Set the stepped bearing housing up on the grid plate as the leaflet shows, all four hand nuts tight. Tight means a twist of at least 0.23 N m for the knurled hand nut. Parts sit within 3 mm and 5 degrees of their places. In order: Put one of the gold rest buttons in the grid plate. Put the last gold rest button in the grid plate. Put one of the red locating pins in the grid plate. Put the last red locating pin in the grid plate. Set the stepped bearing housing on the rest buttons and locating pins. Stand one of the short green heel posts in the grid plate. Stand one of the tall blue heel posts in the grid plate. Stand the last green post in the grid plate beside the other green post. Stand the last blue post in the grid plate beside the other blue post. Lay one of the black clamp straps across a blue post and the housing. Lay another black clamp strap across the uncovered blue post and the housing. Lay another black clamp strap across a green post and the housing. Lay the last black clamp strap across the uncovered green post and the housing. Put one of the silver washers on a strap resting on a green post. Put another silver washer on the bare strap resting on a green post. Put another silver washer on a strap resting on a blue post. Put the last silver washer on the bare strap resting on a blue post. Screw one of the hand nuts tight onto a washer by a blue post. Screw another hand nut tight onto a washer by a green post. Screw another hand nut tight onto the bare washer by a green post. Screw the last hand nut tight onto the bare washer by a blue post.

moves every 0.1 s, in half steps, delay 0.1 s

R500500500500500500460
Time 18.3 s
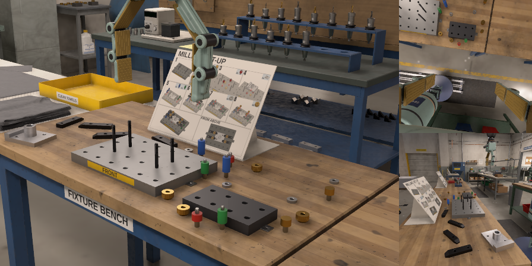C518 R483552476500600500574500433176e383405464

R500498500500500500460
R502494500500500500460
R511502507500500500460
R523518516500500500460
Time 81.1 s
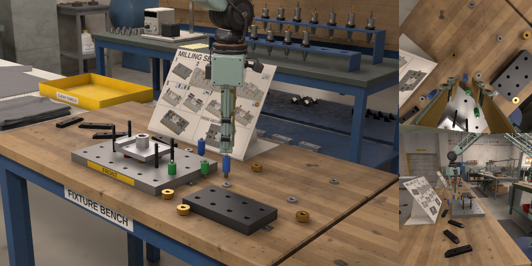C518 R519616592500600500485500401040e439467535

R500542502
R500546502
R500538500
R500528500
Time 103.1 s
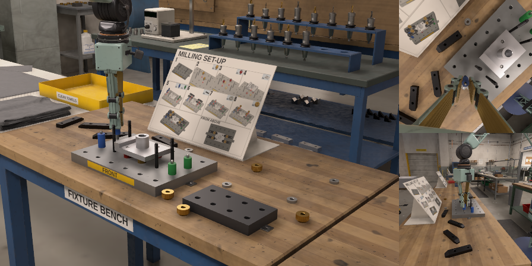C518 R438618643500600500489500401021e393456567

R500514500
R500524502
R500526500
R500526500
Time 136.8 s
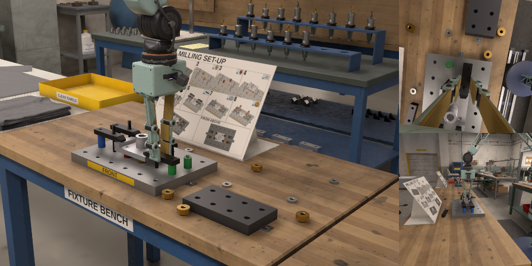C518 R475622589500600500432500426027e418448537

hold
R500500500
hold
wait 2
R500488500
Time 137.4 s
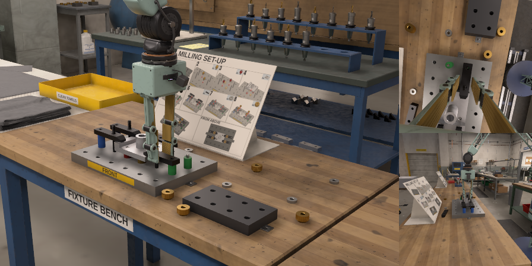C518 R475622589500600500432500426040e418448538

R500474502500500500509
R499450512
R498436526500502500500
R498434553500504500500
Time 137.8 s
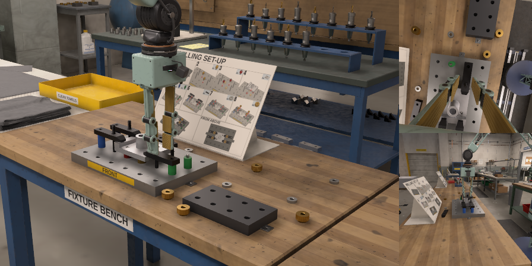C518 R475617590500600500432500426042e416445536

R497444575498506500500
R496468594498506501500
R495484601500508502500
R496496606502508500500
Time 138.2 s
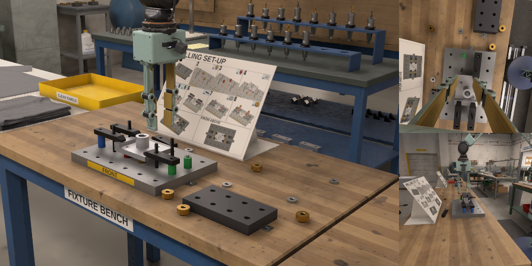C518 R474604607500600499429499430049e411444540

R496502606502508500500
R496506606502508499500
R496510604502508499500
R496512606502506499500
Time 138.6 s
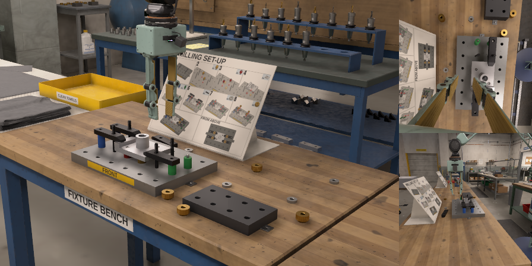C518 R473604629500600499425499434049e410454553

R498520604504506499500
R497536600504508499500
R497548592504508499500
R496564577
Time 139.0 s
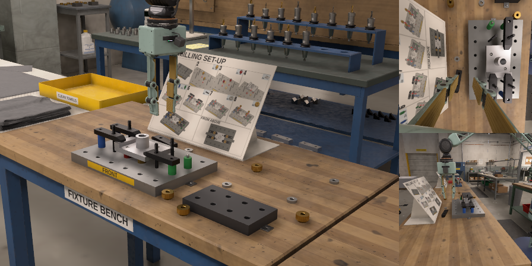C518 R473609650499600498421498438049e411468566

R497572555504504499500
R499570533
R500562516
R499542504
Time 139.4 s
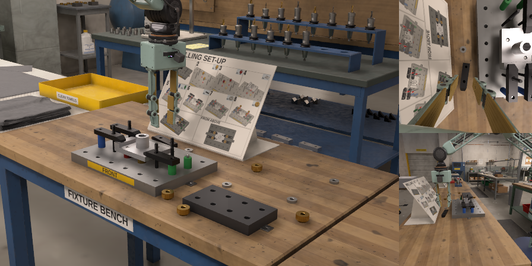C518 R472621661499600498420498440049e413484576

R500526500
R500510498
R502504500
hold
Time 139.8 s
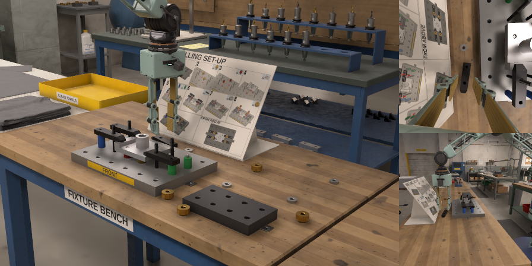C518 R472627661499600500420499440049e413486577

hold
hold
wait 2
R500510500
R500520500
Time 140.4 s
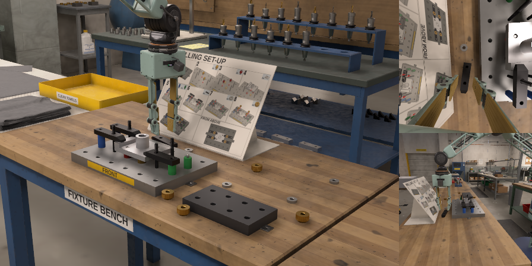C518 R472627661500600500420500440049e413486577

R500534500
R500538500
R500532500
R500520500
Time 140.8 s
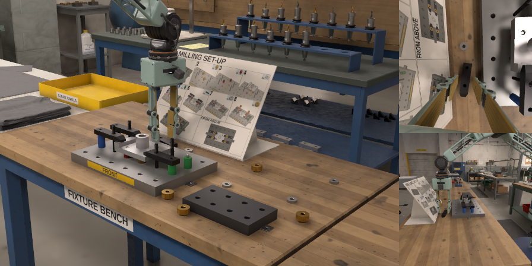C518 R472635661499600500420499440049e414489578

R500506500
hold
hold
R498500500500500498460
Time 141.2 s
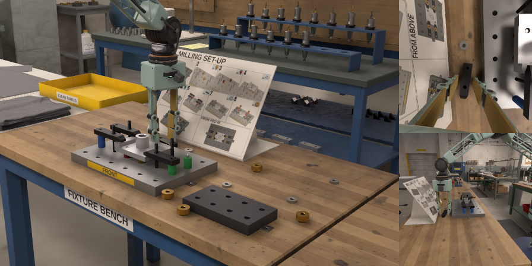C518 R472636661499600500420500440049e415491579

R500500500500500500460
R500500502500500500460
R502500500500500500460
R498500500500500500472
